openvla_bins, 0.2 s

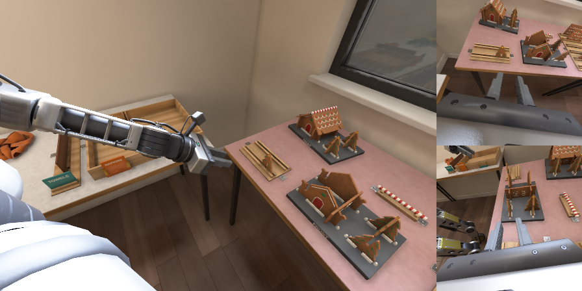R 491 257 310, -54 -7 84, 77 -44 46, 28. L 18 38 523, 76 22 61, 36 63 -69, 28. Base. Camera 564, 0 -74 -68

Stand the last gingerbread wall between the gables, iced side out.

149 155 118 132 129 130 65 128 128 128 128 128 128 65 128 128 128
